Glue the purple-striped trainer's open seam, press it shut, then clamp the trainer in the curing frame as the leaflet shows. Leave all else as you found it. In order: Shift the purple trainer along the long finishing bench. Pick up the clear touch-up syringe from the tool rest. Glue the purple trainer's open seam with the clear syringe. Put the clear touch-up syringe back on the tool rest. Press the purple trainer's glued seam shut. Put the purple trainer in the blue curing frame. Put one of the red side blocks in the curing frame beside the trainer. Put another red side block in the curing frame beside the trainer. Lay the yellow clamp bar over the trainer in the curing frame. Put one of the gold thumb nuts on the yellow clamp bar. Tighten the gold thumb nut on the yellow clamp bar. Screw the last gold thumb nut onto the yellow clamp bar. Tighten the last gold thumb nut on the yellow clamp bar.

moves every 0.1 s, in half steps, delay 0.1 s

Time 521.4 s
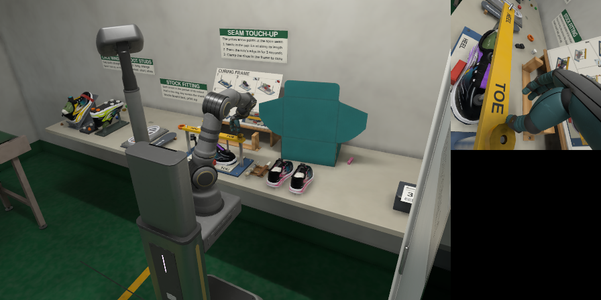C529 R505684626501600500454500589041t515520604i518574606m503574605e488614537

R513504458t494481500
R494504458t499476500
R476502467t504478500
R463500483t508486499
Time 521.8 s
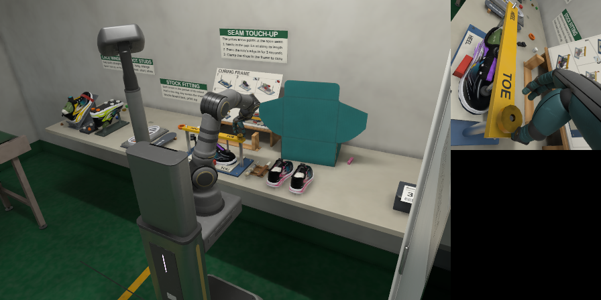C529 R508685620501600500453500588056t502505603i518574606m503574605e486613534

R465500503t509493500
R471500519t506503501
R485502531t503508502
R497500537t501509501
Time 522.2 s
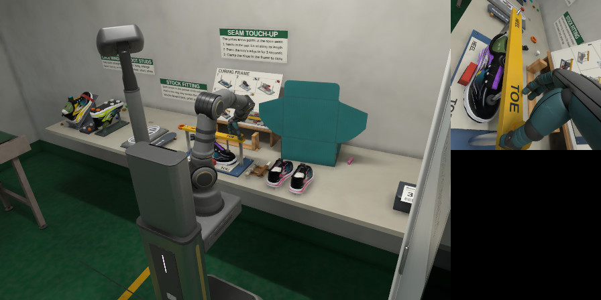C529 R502685621501600500453501588065t513496604i518574606m503574605e482612533

R513500535t499511501
R529500529t496511501
R541502515t492510500
R546502499t491507500
